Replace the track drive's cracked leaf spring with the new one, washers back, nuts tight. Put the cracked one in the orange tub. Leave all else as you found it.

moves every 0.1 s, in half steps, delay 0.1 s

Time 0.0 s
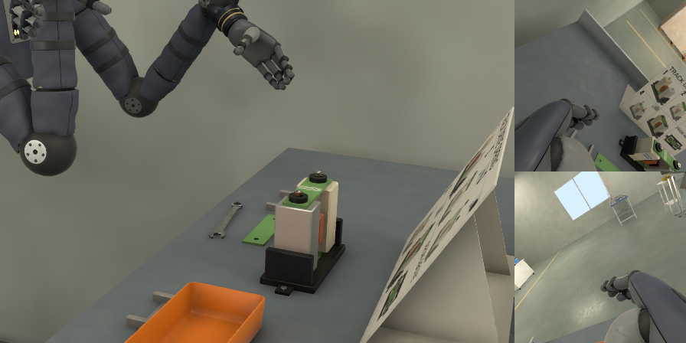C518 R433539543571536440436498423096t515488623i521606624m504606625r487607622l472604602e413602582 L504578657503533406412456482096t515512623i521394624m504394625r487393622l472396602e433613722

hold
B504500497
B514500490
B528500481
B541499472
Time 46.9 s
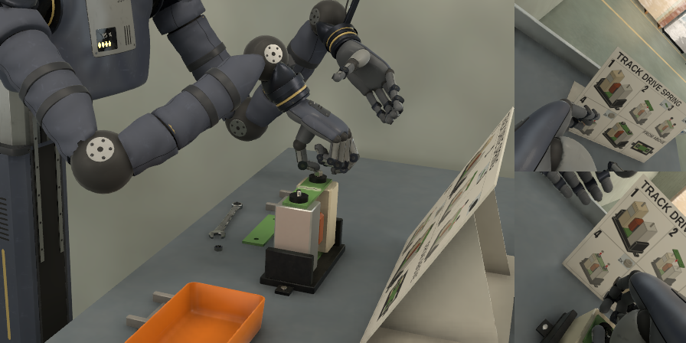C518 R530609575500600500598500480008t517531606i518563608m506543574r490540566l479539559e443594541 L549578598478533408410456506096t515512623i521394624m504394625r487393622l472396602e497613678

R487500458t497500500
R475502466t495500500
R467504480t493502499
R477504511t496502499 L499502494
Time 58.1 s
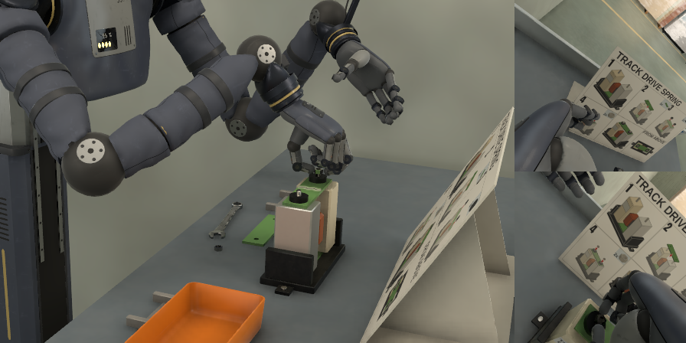C518 R527608572500600500598500480004t517532607i518560608m506543574r490540566l479539559e441594539 L548578597478533408410456506096t515512623i521394624m504394625r487393622l472396602e497613678

Rt501500499i501499499
Rt501504498i501497498m500500498r500500498l500501498
Ri500499498m500500497r500500497l501500497
Ri500497499m500500497l501500497
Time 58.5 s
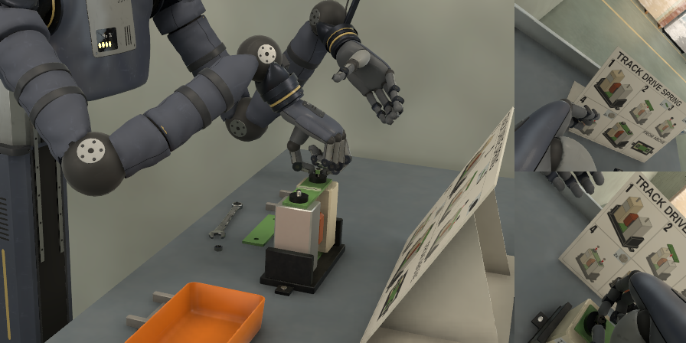C518 R527608572500600500598500480004t518532606i519558608m506543574r490540565l479539559e441594539 L549578597478533408410456506096t515512623i521394624m504394625r487393622l472396602e497613679

R500500500t500503499m500500497r500500497l500500498
Rm500500497r500500497l500500498
Rm500500497r500500497l500501498
R500500500500498500500
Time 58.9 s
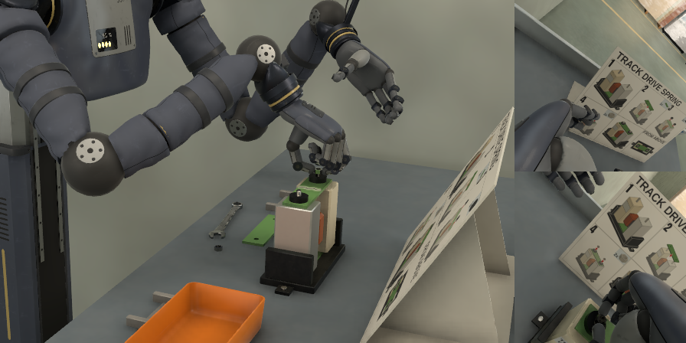C518 R527608572500600500598500481003t517533606i518559608m507543570r490540561l479539556e441594539 L548578598478533408410456506096t515512623i521394624m504394625r487393622l472396602e497613679

R500500500500484500500m500500497r499501498l500501499
R502498500500470500500
R502498498500464500500t500502499m500501499r500501499l500501499
R500496500500466500500t500501499i500498499r500501500
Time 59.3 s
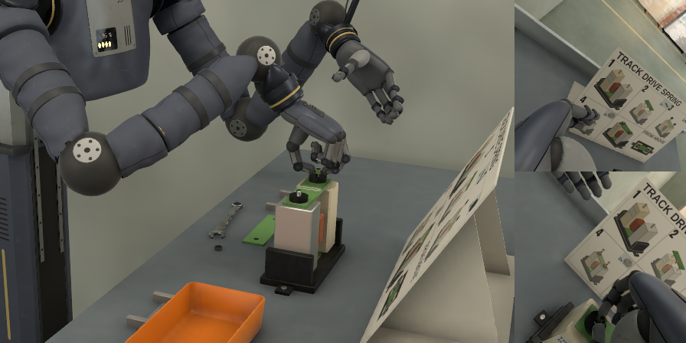C518 R527608573500600500600500492003t517533606i518558608m507544566r490541559l478540554e440594537 L548578598478533408410456506096t515512623i521394624m504394625r487393622l472396602e497613679

R500492500500480500500m500500501r500500501l501500501
R500486500m500500502
R492472500500500498500t500502499i500497498
R475464503501502494500t500502499
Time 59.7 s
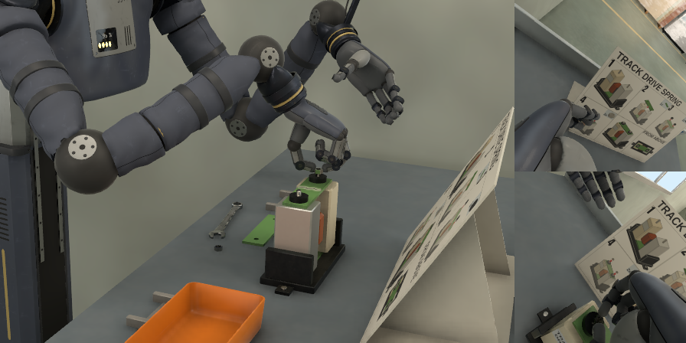C518 R527607572500600499600500508002t517534606i518558608m507544567r490541560l479541554e439592535 L549578597478533408410456506096t515512623i521394624m504394625r487393622l472396602e497613679

R444474502499504487500t500502500i500498500
R416494502498508481500t500502500i500498500m500500499r500501499l500500499
R420508499498510481500t500504501i500497501m500499507r500499506l500498505
R457508499i500496501
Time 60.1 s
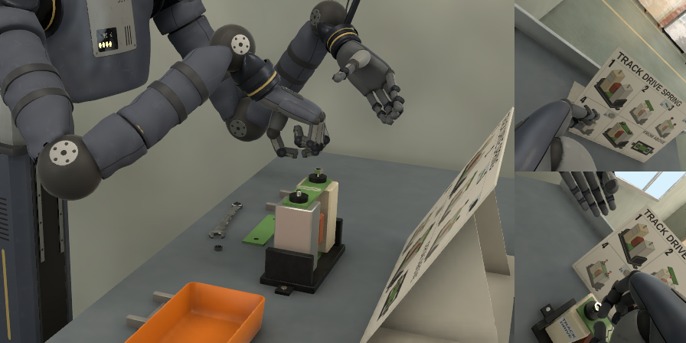C518 R517602573509600499599491505000t518536605i519555607m507544568r490541560l479541554e431595531 L549578598478533408410456506096t515512623i521394624m504394625r487393622l472396602e497613679

Rt500503501
Rt500503500
R504502501t500504500
Rt500501499i500498499m499501500
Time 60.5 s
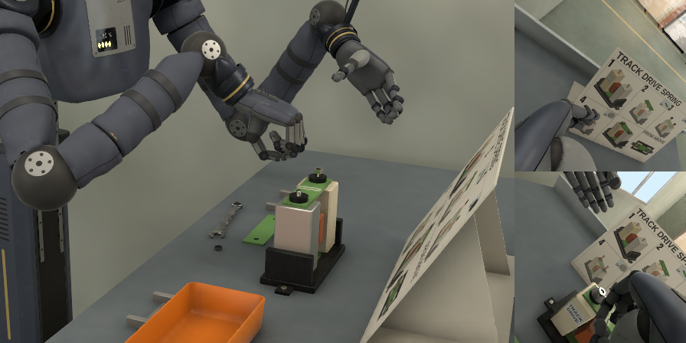C518 R512603573514599498599486502000t517539607i519552608m507543574r490540566l479539559e425597530 L549578598478533408410456506096t515512623i521394624m504394625r487393622l472396602e497613679

Rt501502498i501496498m500500498r500500498l500501498
R502492500t501501498i501497498m500500498
R510472500502504502500t500497500i500502499r500500499l500500499
R523462499501510504500t500492501i499510500m500500501r500500501l500500501
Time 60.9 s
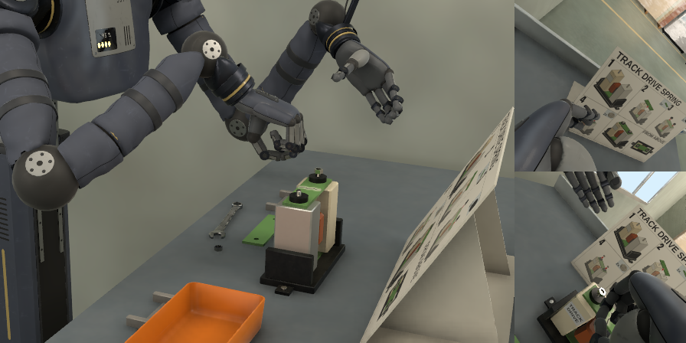C518 R512602573513599498599487502000t518540606i519551608m507543573r490540564l478539558e426597530 L548578597478533408410456506096t515512623i521394624m504394625r487393622l472396602e497613679

R547480500504518511500t500489501i498514500r500500502
R564510500505526515500t500491501l501500502
R564534500505526515500t500496500
R547546500501518513500
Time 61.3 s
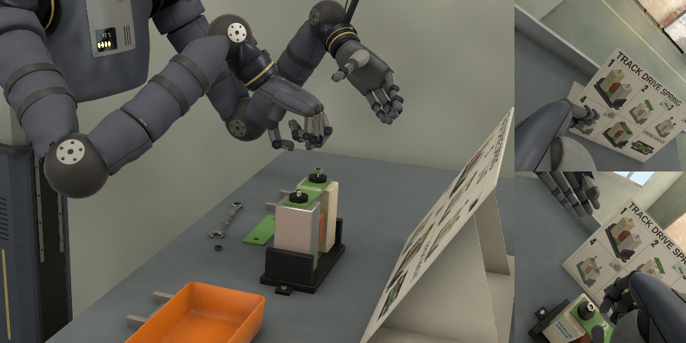C518 R521599572506600499599494489009t518529607i518564608m507543574r490540566l479539559e438593534 L548578597478533408410456506096t515512623i521394624m504394625r487393622l472396602e497613679

R523546499501510506500
R506538499
R500520500
R498506500
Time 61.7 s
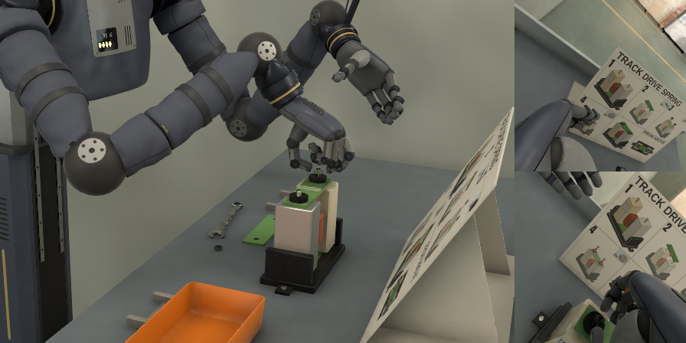C518 R527608572500600501598501480011t518529607i518566608m507543574r490540566l479539560e441595539 L549578598478533408410456506096t515512623i521394624m504394625r487393622l472396602e497613679

hold
hold
R489496487t500501499
R480496477498500500500t500504498i500497499m500500499r500500499l500500499
